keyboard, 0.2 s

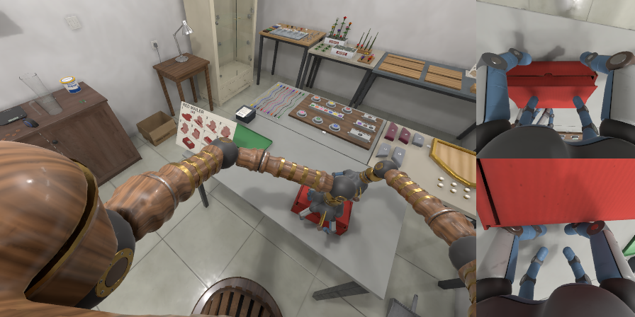R 532 897 525, -36 91 19, -31 -31 90, 55, tips 0 -38 179, 38 -1 179, 0 37 178, -38 0 179. L 363 810 351, 8 99 13, -96 11 -24, 128, tips 0 75 179, 74 -1 179, 1 -73 179, -73 1 179. Base. Camera 932, 0 77 64, 100 0 0

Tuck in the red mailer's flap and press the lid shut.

R> index 0 1 0 L> a7 f7 s11 z2 middle -1 -1 0
